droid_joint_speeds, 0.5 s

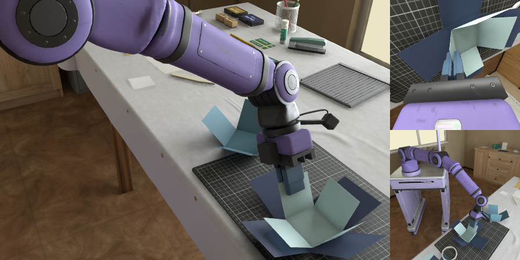R joints -51 82 -4 42 -27 60 17, 835 509 809, 33 -30 -89, 65 -61 45, 2. Camera 827 -92 1319, -24 79 -56, 96 29 0

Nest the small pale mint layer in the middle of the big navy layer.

[0.00, 0.00, 0.00, 0.00, 0.00, 0.00, 0.00, 0.73]
